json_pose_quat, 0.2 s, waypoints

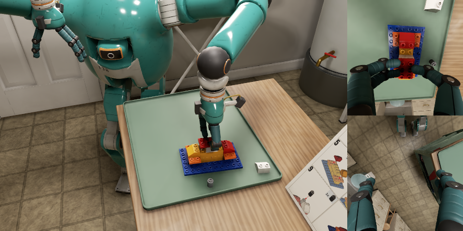R 363 -80 209, 0 0 -100, 0 100 0, 126, tips 0 -75 146, 12 74 147, -12 74 147. L 544 394 73, 3 2 -100, 96 29 3, 20, tips 0 20 129, 12 -16 129, -12 -16 129. Base. Camera 1135 403 658, -75 -14 -64, -15 99 -3
{"right": {"position": [0.363, -0.080, 0.209], "rotation": [0.000, 0.000, -1.000, 0.000], "gripper": 0.126, "thumb": [0.000, -0.075, 0.146], "index": [0.012, 0.074, 0.147], "middle": [-0.012, 0.074, 0.147]}, "left": {"position": [0.544, 0.394, 0.073], "rotation": [0.006, 0.598, 0.802, 0.016], "gripper": 0.020, "thumb": [0.000, 0.020, 0.129], "index": [0.012, -0.016, 0.129], "middle": [-0.012, -0.016, 0.129]}, "base": [0.000, 0.000, 0.000]}

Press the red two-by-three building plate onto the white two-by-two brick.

{"right": {"position": [0.363, -0.080, 0.210]}, "left": {"position": [0.544, 0.394, 0.075], "rotation": [0.005, 0.598, 0.802, 0.011], "gripper": 0.027, "thumb": [0.000, 0.024, 0.129], "index": [0.012, -0.020, 0.129], "middle": [-0.012, -0.020, 0.129]}, "base": [0.000, 0.000, 0.001]}
